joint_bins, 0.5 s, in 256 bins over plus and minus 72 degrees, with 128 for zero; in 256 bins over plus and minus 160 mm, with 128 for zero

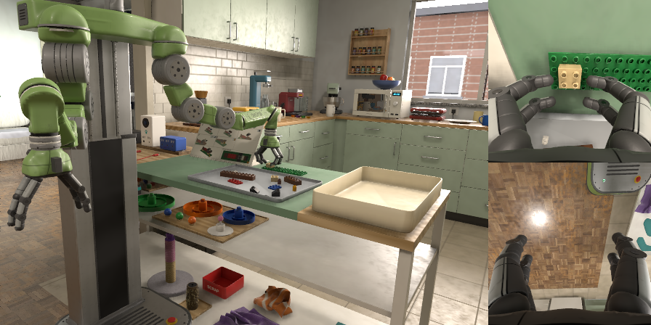R joints 36 -40 93 64 108 161 -18, 353 -394 114, 0 0 -100, 0 100 0, 126, tips 18 -74 147, 18 74 147, -18 74 147, -18 -74 147. L joints 78 26 40 32 137 124 -121, 192 724 21, 0 -4 -100, 100 1 0, 44, tips 18 30 131, 18 -30 131, -18 -29 130, -18 29 130. Torso joints 672. Base. Camera 1162 -743 407, -59 78 -21, 79 61 3

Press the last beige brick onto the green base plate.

128 128 128 128 128 128 128 255 128 128 128 128 128 128 128 128 128 128 128 128 123 113 140 140 119 142 155 95 128 128 127 128 128 128 128 128 128 128 128 128 128 128 128 128
